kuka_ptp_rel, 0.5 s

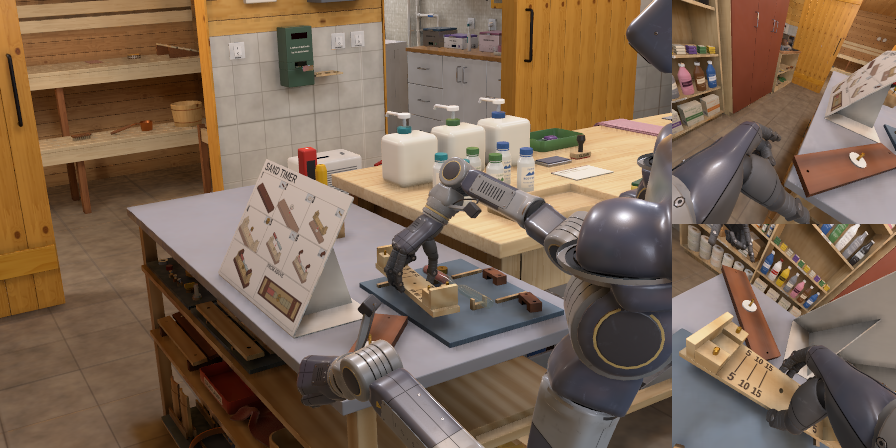R joints 42 65 -29 40 61 -89 -73, 604 -415 866, 2 -2 -100, 63 77 -1, 53, tips 15 13 125, 24 81 126, 7 81 126, -10 41 56, -22 41 51. L joints 19 20 -42 93 24 -50 52, 559 -13 848, 15 -75 -64, -98 -20 1, 72, tips 15 12 123, 15 -106 124, 6 -43 74, -10 -40 66, -21 -39 60. Torso joints 527. Base. Camera -52 979 1494, 49 -82 -31, -86 -50 -5

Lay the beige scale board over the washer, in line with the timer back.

R: PTP_REL {A1 -3.81, A2 -10.65, A3 -1.96, A4 30.43, A5 -12.08, A6 1.03, A7 38.29}
R: GRIP(37.7)
R: SET_ring({ring_x 0.4, ring_y 1.7, ring_z -0.7})
L: PTP_REL {A1 -0.07, A2 0.05, A3 -0.01, A4 -0.07, A5 -0.05, A6 0.02, A7 0.08}
